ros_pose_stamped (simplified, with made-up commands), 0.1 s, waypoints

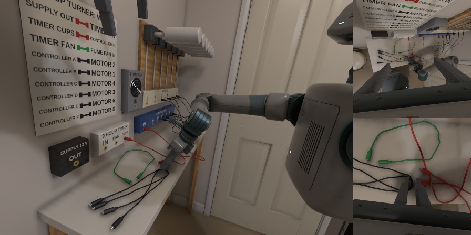R 555 -60 28, 47 -6 -88, -13 -99 0, 18. L 594 164 514, 18 -49 -85, 0 -87 50, 128. Base. Camera 336 510 403, 31 -92 -25, -93 -34 10
right_pose: {position: {x: 0.5550, y: -0.0595, z: 0.0276}, orientation: {x: 0.968, y: -0.065, z: 0.242, w: 0.015}}
right_gripper: {position: 0.0180}
left_pose: {position: {x: 0.5937, y: 0.1638, z: 0.5138}, orientation: {x: 0.962, y: 0.024, z: 0.085, w: 0.258}}
left_gripper: {position: 0.1280}
base: {forward: 0.0000, left: 0.0000, turn_left: 0.000}

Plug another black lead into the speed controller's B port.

right_pose: {position: {x: 0.5447, y: -0.0582, z: 0.0710}, orientation: {x: 0.968, y: -0.066, z: 0.242, w: 0.014}}
left_pose: {position: {x: 0.5935, y: 0.1646, z: 0.5138}, orientation: {x: 0.963, y: 0.022, z: 0.082, w: 0.254}}
base: {forward: 0.0003, left: 0.0000, turn_left: 0.001}
